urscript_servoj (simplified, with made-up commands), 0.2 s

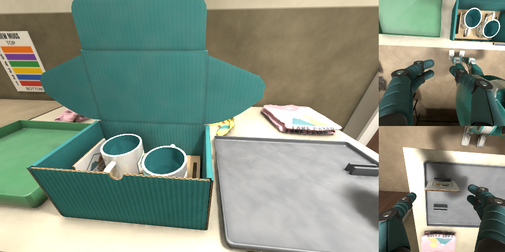R joints 63 96 -65 117 93 -72 -60, 373 -394 133, 1 1 -100, -13 99 1, 102, tips 0 -60 146, 12 58 147, -12 59 147. L joints 71 97 -27 129 -60 105 -31, 288 310 348, 1 0 -100, 0 -100 0, 29, tips 0 24 145, 12 -23 146, -12 -23 146. Torso joints 478. Base. Head 6 29. Camera 199 9 279, 87 9 -48, 10 -100 0
right: servoj([1.1033, 1.6725, -1.1332, 2.0354, 1.6249, -1.2638, -1.0513])
right: rq_move(49)
right: set_thumb([0.000, -0.060, 0.146])
right: set_index([0.012, 0.058, 0.147])
right: set_middle([-0.012, 0.059, 0.147])
left: servoj([1.2443, 1.6969, -0.4700, 2.2578, -1.0395, 1.8413, -0.5384])
left: rq_move(196)
left: set_thumb([0.000, 0.024, 0.145])
left: set_index([0.012, -0.023, 0.146])
left: set_middle([-0.012, -0.023, 0.146])
set_torso([0.478])
set_base([0.000, 0.000, 0.0000])
set_head([0.0977, 0.4977])

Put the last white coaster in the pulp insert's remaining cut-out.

right: servoj([1.1094, 1.6523, -1.1689, 2.0330, 1.5976, -1.2519, -1.0340])
right: rq_move(48)
right: set_index([0.012, 0.059, 0.147])
left: servoj([1.2446, 1.6957, -0.4705, 2.2571, -1.0402, 1.8419, -0.5383])
left: rq_move(195)
